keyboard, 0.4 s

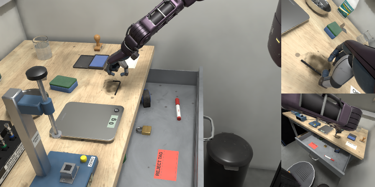R -115 576 875, 0 100 0, -99 0 17, 13, tips 14 20 90, 15 54 90, 5 36 62, -8 34 55, -18 33 50. Camera 786, -3 60 80, 100 4 0

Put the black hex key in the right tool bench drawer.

> a1 f17 w3 x1 thumb 1 2 0 index 0 1 1 middle -1 0 0 little 0 -1 0
